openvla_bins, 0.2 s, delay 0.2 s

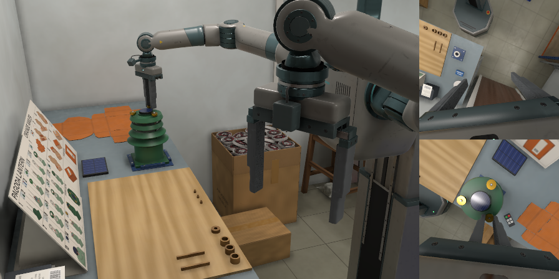R -244 -144 1805, 2 93 38, -67 -26 69, 22. L 128 88 658, 2 93 38, 75 24 -62, 128. Base. Camera 770, -2 -93 -38

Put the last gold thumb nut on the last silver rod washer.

127 128 129 127 80 108 74 128 128 128 128 128 128 255 128 128 128
